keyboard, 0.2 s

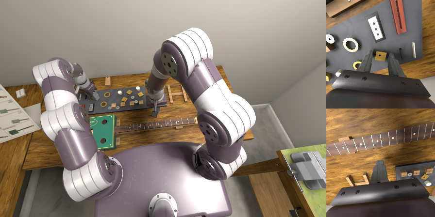R -31 674 353, 0 100 0, -99 0 -14, 0. L -432 744 487, 0 100 -1, -91 0 41, 44. Base. Camera 782, 0 88 48, 100 0 0

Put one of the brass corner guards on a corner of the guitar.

L> x40
